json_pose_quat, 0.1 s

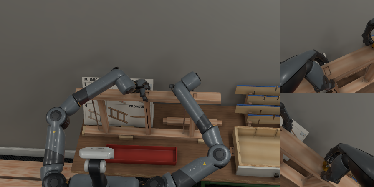R 641 -333 372, 0 0 -100, 100 0 0, 35, tips 17 21 124, 26 72 124, 6 72 125, -13 40 67. L 640 -132 351, 0 -35 -94, -100 1 0, 51, tips 17 -14 123, 27 -81 125, 6 -81 125, -14 -43 56. Base. Camera -588 -267 1692, 68 9 -73, 8 -100 -5
{"right": {"position": [0.641, -0.333, 0.372], "rotation": [0.001, -0.709, -0.705, 0.000], "gripper": 0.035, "thumb": [0.017, 0.021, 0.124], "index": [0.026, 0.072, 0.124], "middle": [0.006, 0.072, 0.125], "ring": [-0.013, 0.040, 0.067]}, "left": {"position": [0.640, -0.132, 0.351], "rotation": [0.127, 0.692, -0.699, 0.128], "gripper": 0.051, "thumb": [0.017, -0.014, 0.123], "index": [0.027, -0.081, 0.125], "middle": [0.006, -0.081, 0.125], "ring": [-0.014, -0.043, 0.056]}, "base": [0.000, 0.000, 0.000]}

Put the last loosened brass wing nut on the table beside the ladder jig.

{"right": {"position": [0.641, -0.333, 0.375], "index": [0.026, 0.073, 0.124], "middle": [0.006, 0.072, 0.124]}, "left": {"rotation": [0.127, 0.692, -0.699, 0.127], "gripper": 0.036, "thumb": [0.020, -0.047, 0.115], "index": [0.026, -0.064, 0.122], "middle": [0.006, -0.065, 0.121], "ring": [-0.013, -0.043, 0.056]}}
